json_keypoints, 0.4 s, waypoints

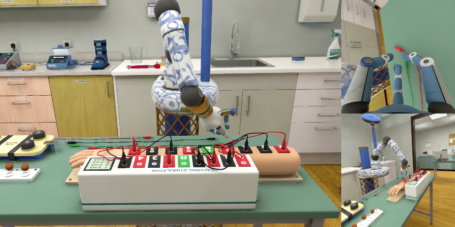R 400 174 874, -45 55 -71, 45 -55 -71, 24, tips 0 -20 147, 17 10 147, -18 10 147. Base. Camera 1356 -24 1297, -94 -1 -34, -1 100 -2
{"arm": {"points": [453.5, 108.3, 958.9, 389.8, 185.9, 889.5, 409.8, 161.7, 858.2], "thumb": [0.0, -20.2, 146.9], "index": [17.2, 10.2, 147.1], "middle": [-17.6, 10.2, 146.5]}, "base": [0.0, 0.0, 0.000]}

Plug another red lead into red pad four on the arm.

{"arm": {"points": [435.3, 120.1, 916.9, 372.4, 200.8, 850.4, 390.9, 176.7, 818.3], "index": [17.7, 10.4, 147.1], "middle": [-18.0, 10.5, 146.9]}, "base": [0.0, -0.1, 0.000]}
